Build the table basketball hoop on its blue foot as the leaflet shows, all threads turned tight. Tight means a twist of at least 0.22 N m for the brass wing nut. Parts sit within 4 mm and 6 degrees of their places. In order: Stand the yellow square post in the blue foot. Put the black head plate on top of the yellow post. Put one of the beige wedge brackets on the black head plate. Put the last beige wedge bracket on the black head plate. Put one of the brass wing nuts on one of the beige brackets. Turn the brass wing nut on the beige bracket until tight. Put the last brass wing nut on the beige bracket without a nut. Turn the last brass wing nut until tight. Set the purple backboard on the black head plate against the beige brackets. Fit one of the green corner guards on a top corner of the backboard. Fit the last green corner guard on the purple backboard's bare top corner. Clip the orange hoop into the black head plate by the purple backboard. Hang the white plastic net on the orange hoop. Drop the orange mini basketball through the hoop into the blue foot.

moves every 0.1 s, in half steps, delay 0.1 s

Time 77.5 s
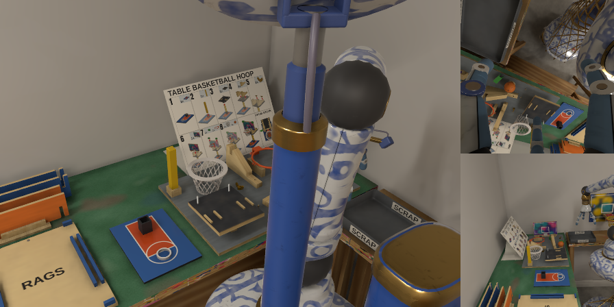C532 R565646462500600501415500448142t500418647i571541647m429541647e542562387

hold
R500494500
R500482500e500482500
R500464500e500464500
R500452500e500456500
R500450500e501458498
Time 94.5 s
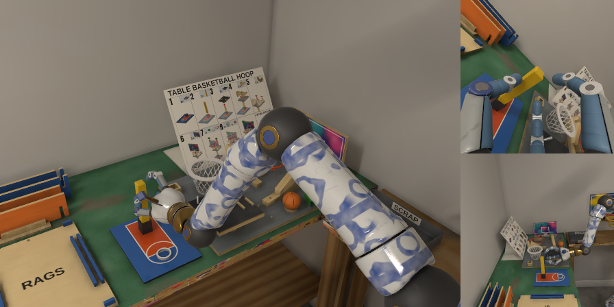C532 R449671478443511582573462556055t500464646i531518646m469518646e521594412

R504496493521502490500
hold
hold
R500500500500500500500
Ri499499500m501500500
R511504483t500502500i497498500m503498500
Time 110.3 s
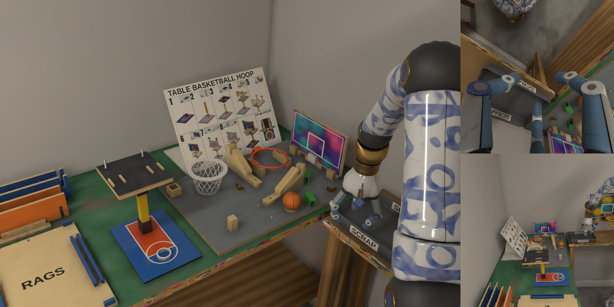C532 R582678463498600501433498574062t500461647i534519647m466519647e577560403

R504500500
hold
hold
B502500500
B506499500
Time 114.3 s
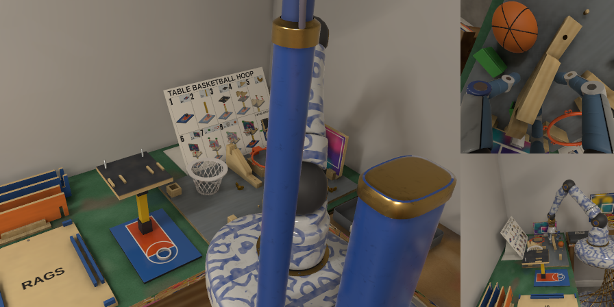C532 R548701533500600500432500574062t500461647i534519647m466519647e543572487

hold
Rt500503500i497499500m503499500
Rt500509500i493496500m508496500
Rt500513500i489494500m511494500
Rt500513500i489494500m511494500
Rt500513500i489494500m511494500
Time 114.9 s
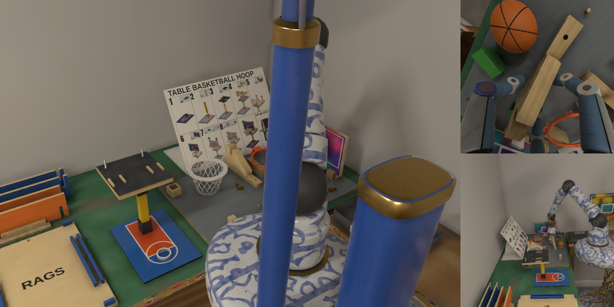C532 R548701533500600500432500574040t500473647i525515647m476514647e543572487

Rt500512500i489494500m511493500
Rt500506497i494495497m507495497
Rt500518490i481486487m520486487
Rt500528482i471479476m530479475
Rt500532480i473479477m527479476
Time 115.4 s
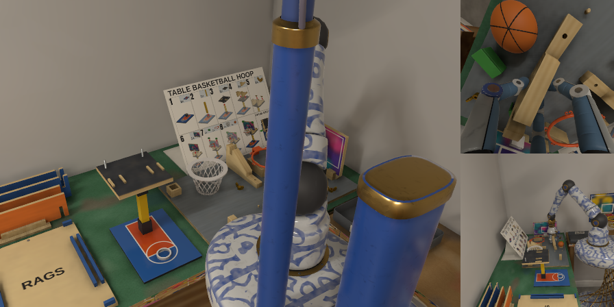C532 R548701533500600500432500574017t500477647i508511642m493511642e543572487

R500496500t500534478i483479483m516479483
R500486500t500533479i485478485m513478486
R500474500t500531480i486477485m512477485
R500470500t500532480m512476486
R500472500i487477485m511476486
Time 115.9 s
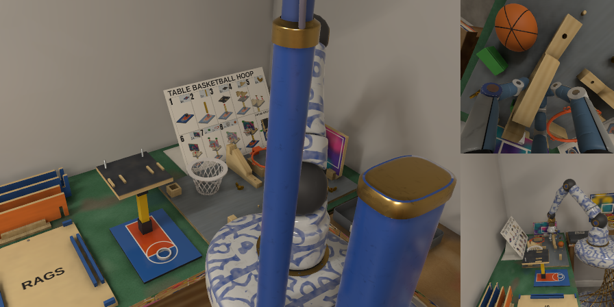C532 R548697533500600500432500574016t500477646i506511641m495511641e542569484

R500482500t500531481i480481480m520481480
hold
hold
hold
hold
R478484491500510500500
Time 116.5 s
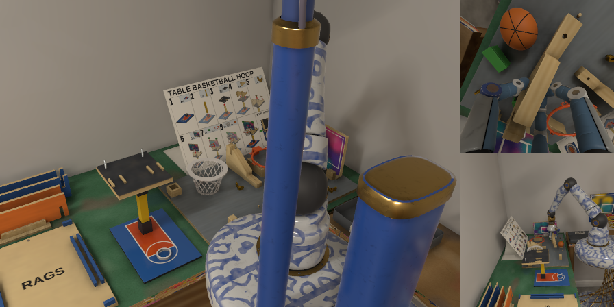C532 R548695533500600500432500574016t500478646i506511641m495512641e542568483

R454470484500522500500
R432456475500532500500
R418448468499538502500
R410442465499542502500
R407440463497544501500
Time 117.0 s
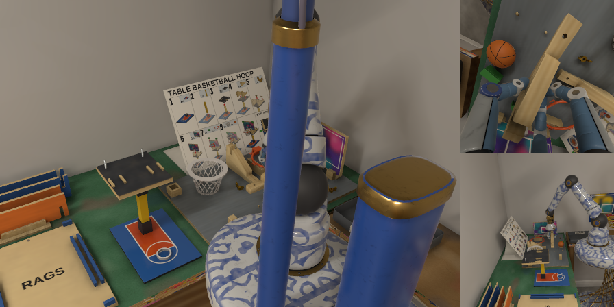C532 R532685527499600500453500589016t500478646i506511641m495512641e530559472

R406440465497544501500
R406440465497544501500
R406440465497544501500
R406442465497544501500
R406442465499544502500
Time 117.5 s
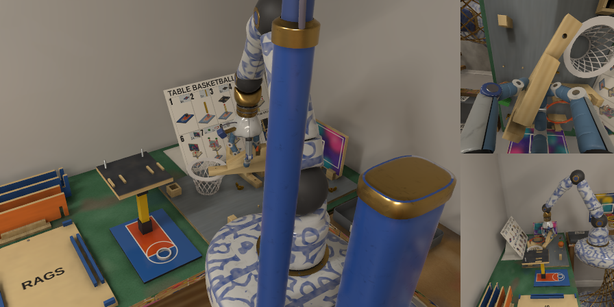C532 R507668517499600499493501600016t500478646i506511641m495512641e521552457

R406442465500544500500
R408440465498546499500
R408440465497546501500
R406442465499544502500
R406442465499544502500
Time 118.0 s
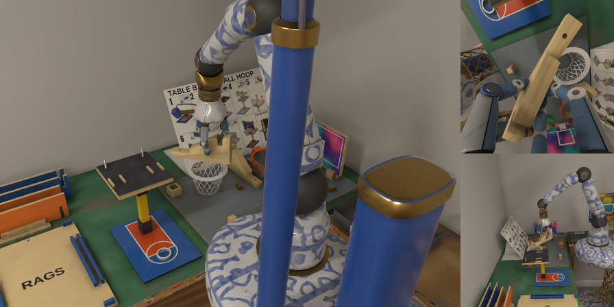C532 R481653507498600499534502594016t500478646i506511641m495512641e517549447

R405442466497546501500
R405448466497548501500
R412470465497550501500
R422494468499552502500
R452522481499544502500
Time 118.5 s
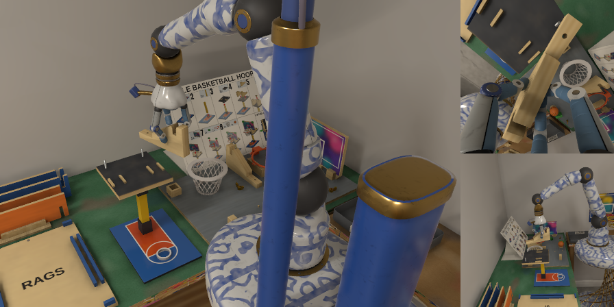C532 R456641497497600498571504570016t500478646i506512641m495512641e510550444

R479540494499532502500i480480480m519479480
R496530500499518502500
R500510500
hold
hold
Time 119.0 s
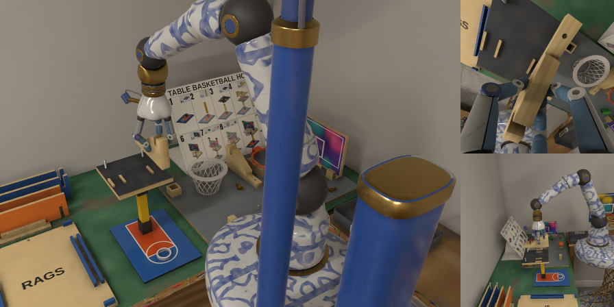C532 R452647495496600498584504554016t500478646i506511641m495512641e507551445

hold
hold
R500500500
R499504502498500499500
R496508503496500500500
R496510503
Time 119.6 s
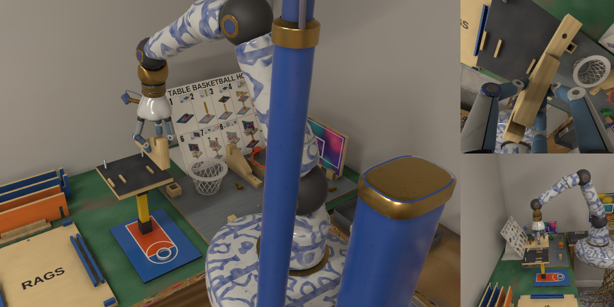C532 R451648496496600496584505555016t500478646i506511641m495512641e507552446

R498510504
R499508502
R498508499
R498510499
R500510500
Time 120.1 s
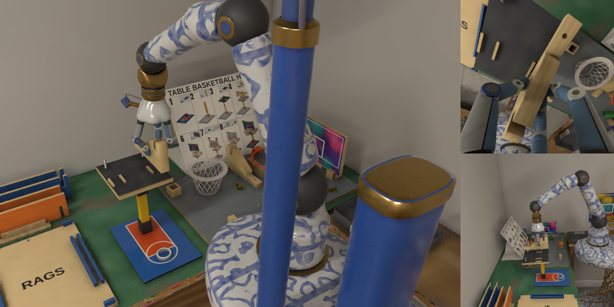C532 R451651496496600496584506554016t500478646i506511641m495512641e505553447

R500510500
R501510498
R501510498
R500510500
R500510500
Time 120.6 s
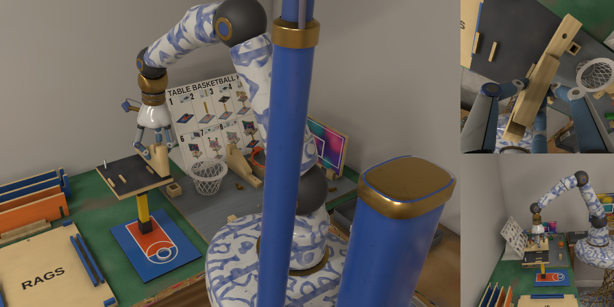C532 R451654496496600496584506554016t500478646i506511641m495512641e504554448

R500508500
R501508498
R501508498
R500510500
hold
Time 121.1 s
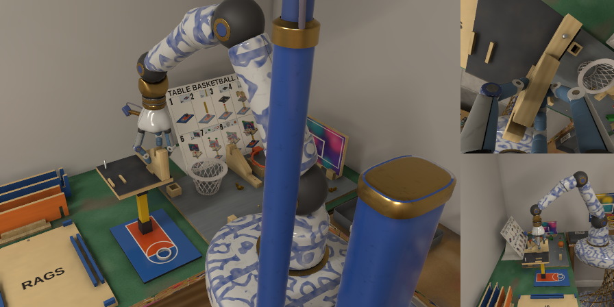C532 R451657496496600496584506554016t500478646i506512641m495512641e503554449

R500498500
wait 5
Rt500529483i479482480m520480480
R500500500t500515493i490490492m510490492
Rt500499500i499500500m501500500
Ri501500500m499500500
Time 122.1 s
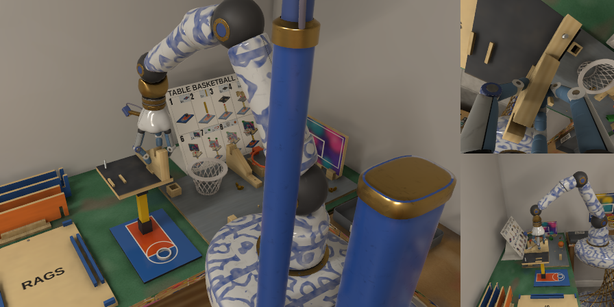C532 R451656496496600496584506554017t500477646i506512641m495512641e503554449

Rt500499500i501501500m499501500
Rt500499500i502501500m498501500
Rt500498500i503501500m497501500
Rt500490500i515505503m484505503
Rt500490500i519504504m480505504
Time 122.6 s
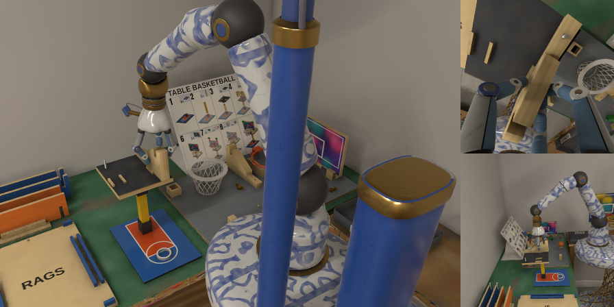C532 R451657496496600496584506554028t500472646i512514642m489515642e503554449

Rt500494500i516503504m483503504
Ri509501502
Ri504500501m496500501
Rm498500501
R500482500
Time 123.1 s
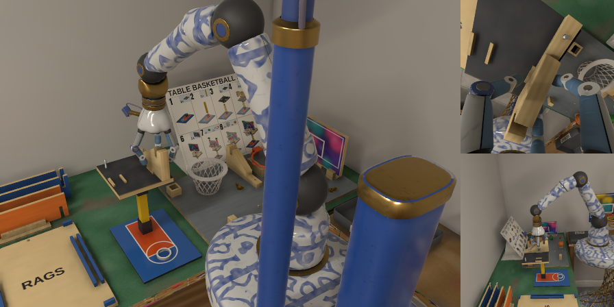C532 R451657496496600496584506554051t500466646i528517646m472517646e503554449

R500454500t500499500i502501500m498500500
R504428506498500499500t500495500i506503500m495502500
R511414514496500498500
R531440540494500495500
R558494569493498492500
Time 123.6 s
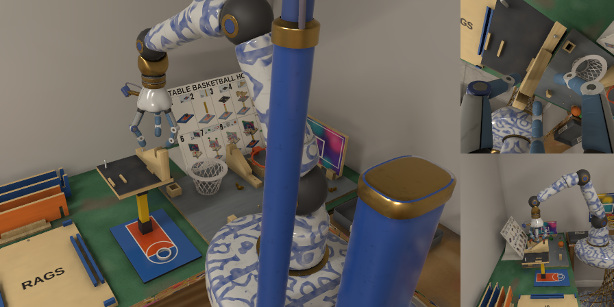C532 R454640500497600494584506555061t500461646i533520646m467519646e508552447

R572532589491498491500
R575544593493498492500
R576544594493498492500
R575544591493498492500
R575544593493498492500
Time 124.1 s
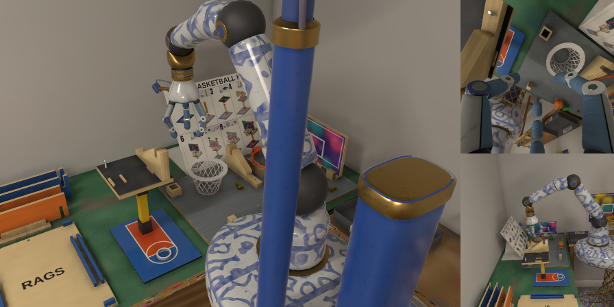C532 R474650524505599486583504556062t500461646i534520646m467520646e505561465

R575544591495498493500
R575544591495498493500
R575544591493498492500
R573546592493498492500
R572548589495498493500
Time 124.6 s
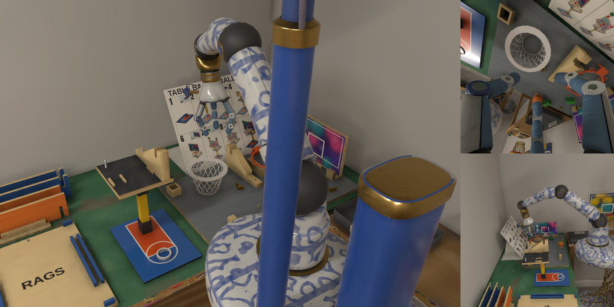C532 R494662549512597479582502557062t500461646i534520646m467520646e506579487

R567558582495498493500
R558572573493498492500
R540576551495498493500
R519570525496498494500
R505546507
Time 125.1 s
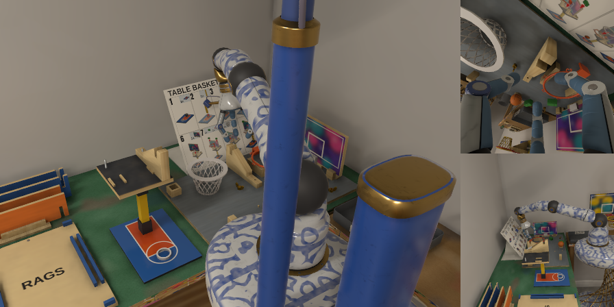C532 R507680565519594473581501559062t500461646i534520646m467520646e511608503

R501520503
hold
hold
hold
hold
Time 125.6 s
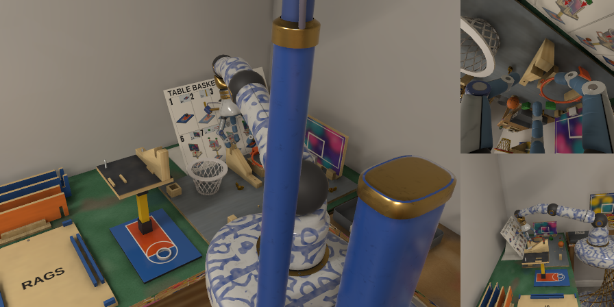C532 R507683565519594473581500559062t500461646i534520646m467520646e511610503

R495500491513498500500
R491506482526498497500
R496528476526498497500
R505556480518496500500
R512566488509498500500
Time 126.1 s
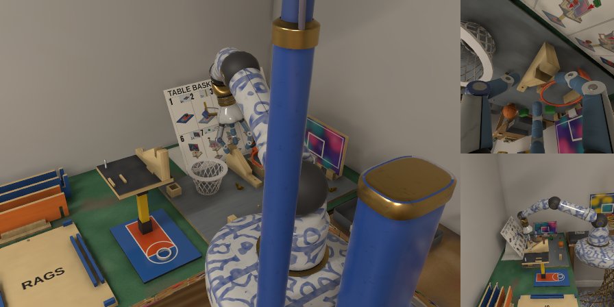C532 R507690562520597489580490559062t500461646i534520646m467520646e506594496

R512558493
R510546494
R508532497
R504516497
R501506498
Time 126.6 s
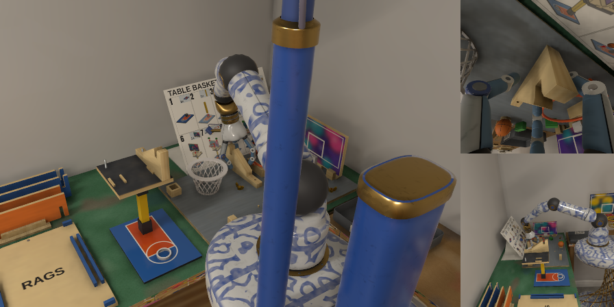C532 R509701560521597490580489559062t500461646i534520646m467520646e505598497

R500500500
Rt500502500i498499500m502498500
Rt500508500i493496500m507496500
Rt500512500i490494500m510494500
Rt500512500i490494500m510494500
Rt500512500i490494500m510494500
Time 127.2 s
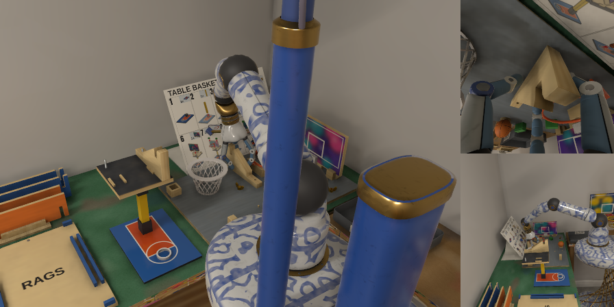C532 R509701560521597490580489559045t500470647i527516646m474515647e505598497

Rt500512500i490494500m511494500
Rt500503500i490494500m509494500
Rt500511494i488491493m513490492
Rt500523487i476483482m525482481
Rt500534479i470479473m530478472
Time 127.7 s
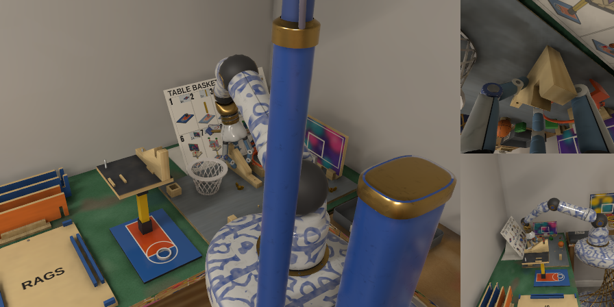C532 R509701560521597490580489559023t500476647i514511645m487511645e505598497

Rt500533480i476481479m524480478
Rt500536478i481480483m519479482
R500496500t500534480i482479483m518478483
R498486499
R497474501
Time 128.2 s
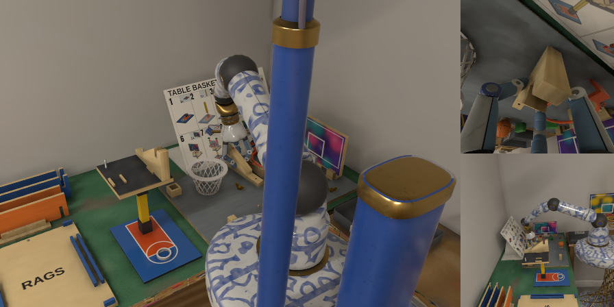C532 R509700560521597490580489559015t500477646i506511641m495511641e505597497

R496470503t500534479i483478482m517477481
R496472503
R497482501m516476482
Rt500535479i484477483
hold
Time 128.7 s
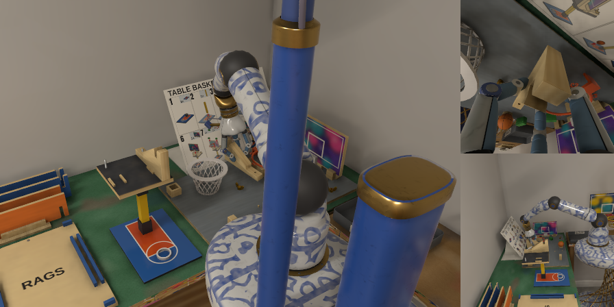C532 R508694561521597490580489559015t500477646i506510641m495510641e506595496

Rm514476483
R500496500500498500500
R496474498499486502500t500535478i485477484
R492448494497472505500i486477484m513475484
R475428483496458509500
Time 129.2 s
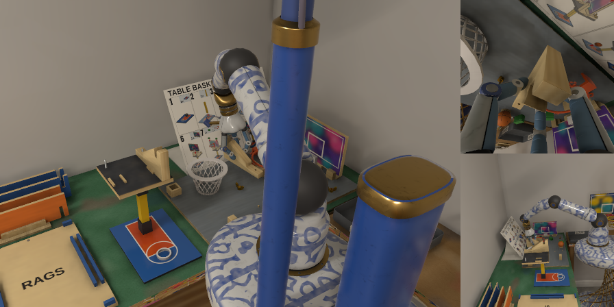C532 R507689560520598492573491567015t500477646i506510641m495510641e506590494

R455422473493448510500
R434426463493444510500i487476485m512475485
R420432454496442509500
R415438451496442509500t500536477i488476485m511474485
R413442450496444509500
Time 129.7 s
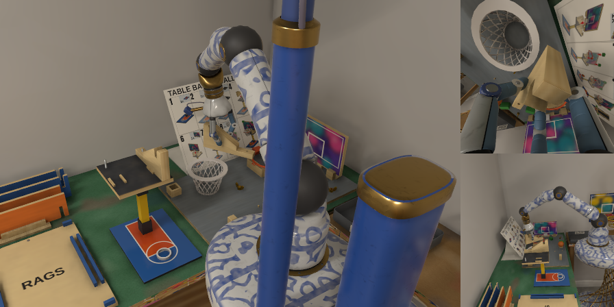C532 R490670550514599497530499595015t500477646i506510642m495510642e506575482

R413446450496446507500i489476486m510474486
R415444447496444507500
R417444443496442507500i490475486m509473486
R420444440497444505500
R422442437500444504500t500537476i491475487m508473486
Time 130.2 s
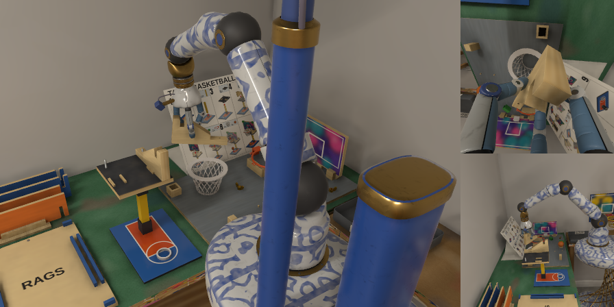C532 R467655535509600501477501597015t500477646i506510642m495510642e504565471

R426442432500442504500
R431444428500442504500m507473487
R432444426500442504500
R436444422500442504500i492474487m506473487
R440442419501442503500
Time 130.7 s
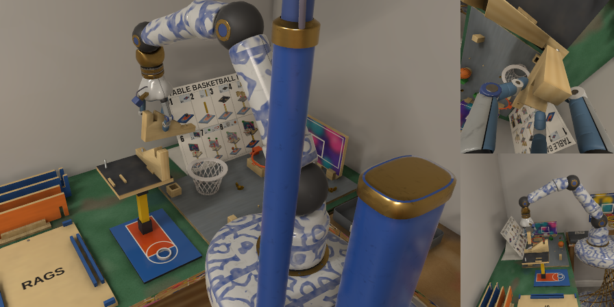C532 R448640515503600506430498571015t500477646i506510642m495510642e505558459

R443444416502444501500
R446446415502444501500
R449446414504444502500
R449446414504444500500
R451462418505442498500
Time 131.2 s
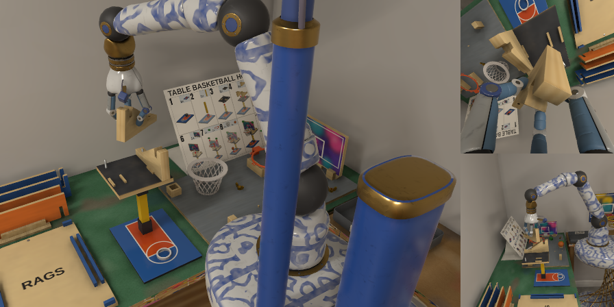C532 R433626492498599511403495525015t500476646i506510642m495510642e506553449

R457484430505440498500t500537475i493474488m505473488
R468518446505438498500
R478548464507440499500
R488576479507442499500
R496590489508446497500
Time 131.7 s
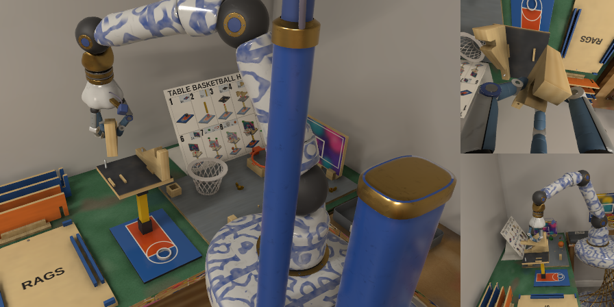C532 R425633479493599515405498469015t500476646i506509642m495509642e505553446

R502582496506458496500
R503562499505470498500
R502532501502484501500
hold
R500500500500500500500t500538474
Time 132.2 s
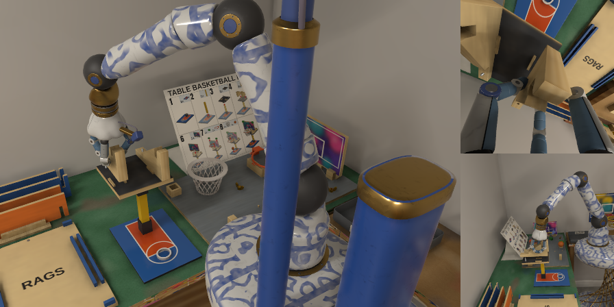C532 R425647479490598517415500447015t500476646i506509642m495509642e503554449

hold
hold
R504502500
R505506498498498499500
R505506498
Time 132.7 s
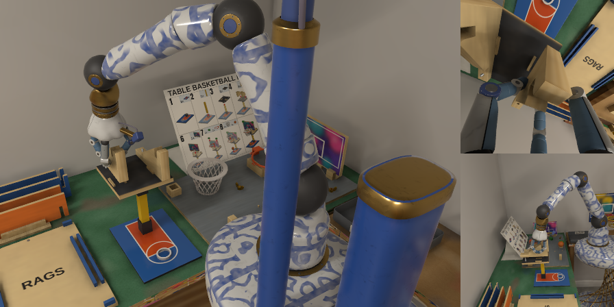C532 R425648479490598516415500447015t500476646i506509642m495509642e503554449

R504508497497498501500
R503508499
R503508499
R500508500
R500510500
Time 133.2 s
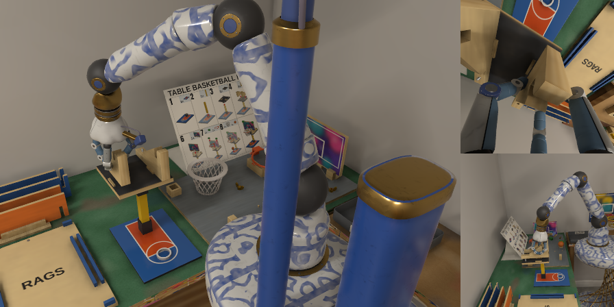C532 R426650478490598515416499446015t500476646i506509642m495509642e503554449

R500510500
R501508498
R501508498
R500508500
R500508500
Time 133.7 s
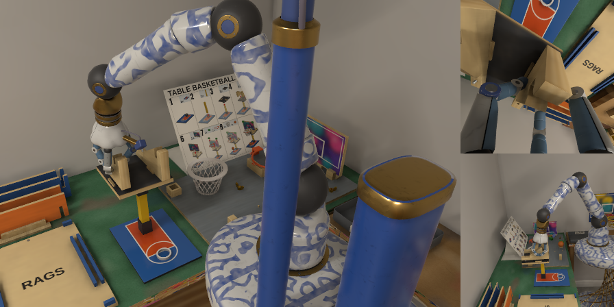C532 R426653478490598515416499446015t500476646i506509642m495509642e502555450

R500508500
R501510498
R501510498
R501508498
R500506500
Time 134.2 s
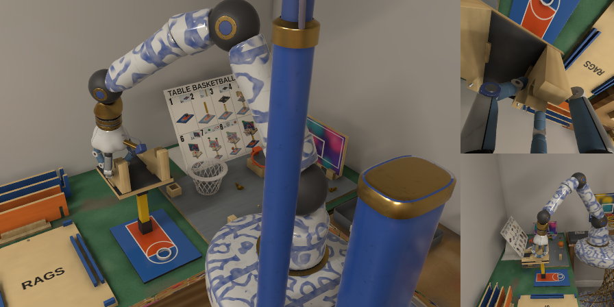C532 R426656478490598515416499446015t500476646i506509642m495509642e501556450

R500504500
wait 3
Rt500521490i494490495m506489495
Rt500499500i499500500m501500500
Ri501500500m499500500
Rt500498500i501500500m499500500
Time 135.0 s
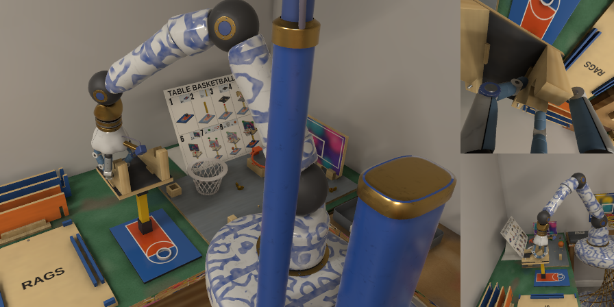C532 R426656478490598515416500446019t500474646i507511643m494511643e501556450

Rt500499500i502500500m498500500
Rt500498500i502500500m498500500
Rt500492500i515505502m484505502
Rt500488500i521507503m477508503
Rt500493500i517505503m481505503
R500500500t500499500m490502502
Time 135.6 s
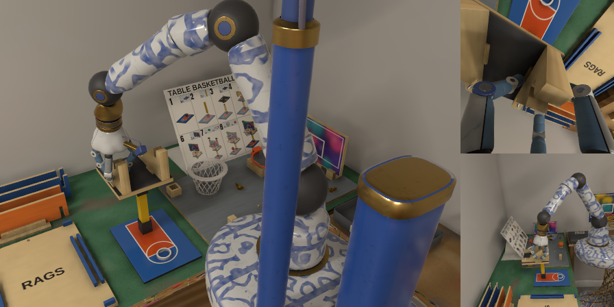C532 R426657478490598515416499446046t500464647i523516645m477516645e501556451

Rt500503500i504501501
hold
R500484500
R500458500
R502426501
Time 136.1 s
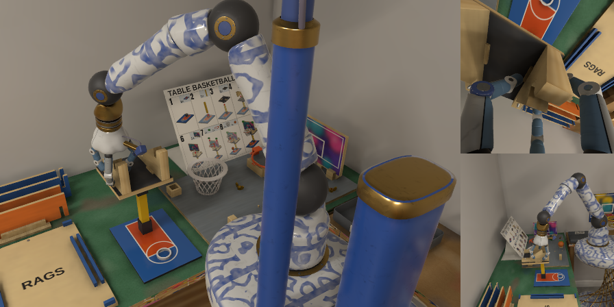C532 R426654478490598515416499446052t500466647i529517646m471517647e503555450

R500400500
R507390504498502499500t500506500i496497500m505497500
R521390512496504498500t500511500i491494500m510494500
R546422529496504498500t500512500i490494500m510494500
R577476547495504497500i493496500
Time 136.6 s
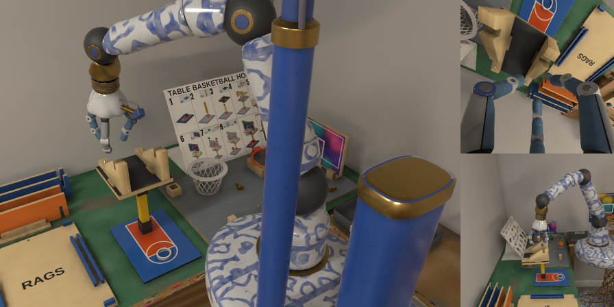C532 R429628480490598514415499447038t500473647i524514647m477514647e512550444

R599520558t500509497i490494496m511494495
R602540560497504496500t500502500i499499500m502499500
R601546557497504496500t500503499i496498499m504498499
R599546556496504498500t500511495i487492493m513492493
R601546557496504498500t500501500i500500501m500499500
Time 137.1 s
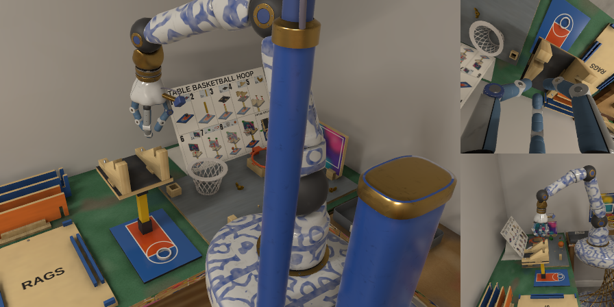C532 R455635495492599511413498450020t500482645i516509645m485509645e522547442

R601546557497504496500t500506498i493496497m507496497
R598546555497504496500t500493504i507504505m492505505
R600548554i505503503
R602548551499502497500
R604546547497504496500
